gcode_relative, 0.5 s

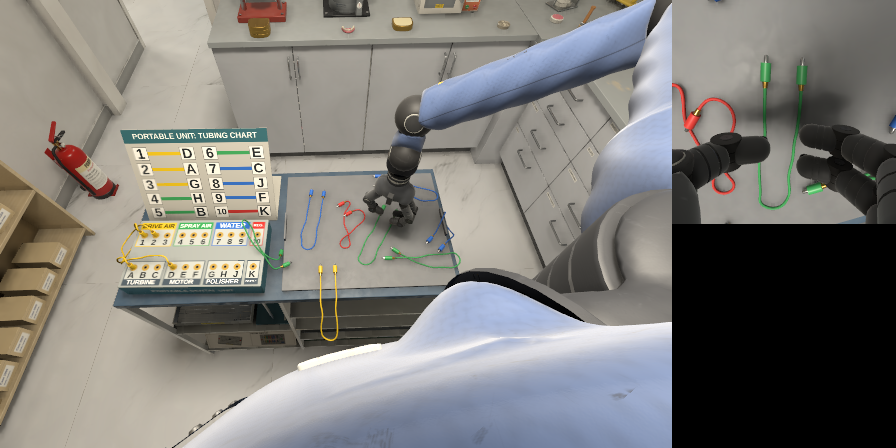R 534 -406 76, 0 3 -100, -77 -64 -2, 24, tips 0 -24 159, 15 23 160, -15 23 160. Base. Head -25 58. Camera 117 -40 901, 47 -22 -85, -43 -90 0

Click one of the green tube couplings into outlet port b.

G91 G1 X-2.3 Y-17.3 Z-22.3 A-0.8 B0.3 C2.1 S24.5
